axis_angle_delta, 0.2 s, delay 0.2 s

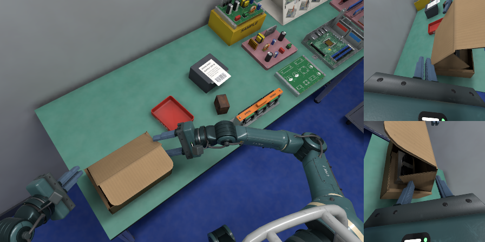R 505 -6 151, 41 83 -39, 61 6 79, 54. L 531 246 209, 49 -73 -48, -78 -12 -61, 5. Base. Camera 224 169 970, 35 -30 -89, -52 -85 9

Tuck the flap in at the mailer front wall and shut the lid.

right position: 0.0 0.1 -0.1; rotation: -0.34 0.94 -0.02 0.4; gripper: 5.4
left position: -0.3 -5.3 0.3; rotation: -0.09 0.80 0.59 29.7; gripper: 0.1
base: 0.0 0.0 0.0
